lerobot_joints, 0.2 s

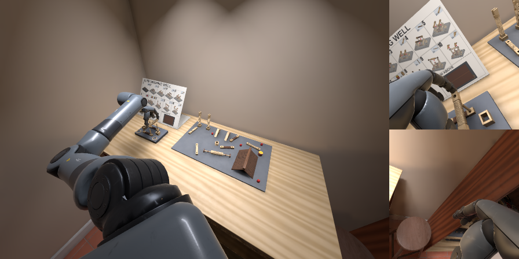R joints 38 75 -10 126 69 -92 48, 540 -275 1140, 0 0 -100, 100 0 0, 96, tips 17 -13 122, 29 106 123, 6 107 125, -18 107 121. L joints -46 53 56 91 71 -61 -4, 195 793 919, 0 0 -100, -79 -62 0, 53, tips 16 0 124, 28 -94 125, 6 -45 64, -14 -43 56. Torso joints 634. Base. Head 60 39. Camera 93 75 1400, 39 67 -63, 87 -50 0
{"right_j1.pos": 38.1, "right_j2.pos": 75.4, "right_j3.pos": -10.4, "right_j4.pos": 126.1, "right_j5.pos": 69.3, "right_j6.pos": -92.4, "right_j7.pos": 47.9, "right_grip.pos": 100, "right_thumb_x.pos": 16.8, "right_thumb_y.pos": -12.6, "right_thumb_z.pos": 122.0, "right_index_x.pos": 29.1, "right_index_y.pos": 106.0, "right_index_z.pos": 123.5, "right_middle_x.pos": 5.6, "right_middle_y.pos": 106.9, "right_middle_z.pos": 124.6, "right_ring_x.pos": -18.0, "right_ring_y.pos": 106.8, "right_ring_z.pos": 121.1, "left_j1.pos": -46.3, "left_j2.pos": 52.7, "left_j3.pos": 55.9, "left_j4.pos": 90.7, "left_j5.pos": 70.8, "left_j6.pos": -60.6, "left_j7.pos": -3.8, "left_grip.pos": 55, "left_thumb_x.pos": 15.9, "left_thumb_y.pos": 0.4, "left_thumb_z.pos": 123.7, "left_index_x.pos": 27.9, "left_index_y.pos": -93.7, "left_index_z.pos": 125.1, "left_middle_x.pos": 5.6, "left_middle_y.pos": -44.9, "left_middle_z.pos": 63.7, "left_ring_x.pos": -13.5, "left_ring_y.pos": -42.6, "left_ring_z.pos": 56.3, "t1.pos": 634.1, "forward.pos": 0.0, "left.pos": 0.0, "turn_left.pos": 0.0, "pan.pos": 59.9, "tilt.pos": 39.1}

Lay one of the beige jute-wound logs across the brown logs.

{"right_j1.pos": 38.1, "right_j2.pos": 75.4, "right_j3.pos": -10.4, "right_j4.pos": 126.1, "right_j5.pos": 69.3, "right_j6.pos": -92.4, "right_j7.pos": 47.8, "right_grip.pos": 100, "right_thumb_x.pos": 16.8, "right_thumb_y.pos": -12.6, "right_thumb_z.pos": 122.0, "right_index_x.pos": 29.1, "right_index_y.pos": 105.9, "right_index_z.pos": 123.5, "right_middle_x.pos": 5.6, "right_middle_y.pos": 106.9, "right_middle_z.pos": 124.6, "right_ring_x.pos": -18.0, "right_ring_y.pos": 106.8, "right_ring_z.pos": 121.1, "left_j1.pos": -45.4, "left_j2.pos": 52.5, "left_j3.pos": 54.4, "left_j4.pos": 88.7, "left_j5.pos": 70.7, "left_j6.pos": -59.5, "left_j7.pos": -5.7, "left_grip.pos": 39, "left_thumb_x.pos": 17.9, "left_thumb_y.pos": -17.3, "left_thumb_z.pos": 124.7, "left_index_x.pos": 26.9, "left_index_y.pos": -76.8, "left_index_z.pos": 125.9, "left_middle_x.pos": 5.6, "left_middle_y.pos": -44.4, "left_middle_z.pos": 64.4, "left_ring_x.pos": -13.4, "left_ring_y.pos": -42.6, "left_ring_z.pos": 56.3, "t1.pos": 634.1, "forward.pos": 0.0, "left.pos": 0.0, "turn_left.pos": 0.0, "pan.pos": 59.9, "tilt.pos": 39.1}
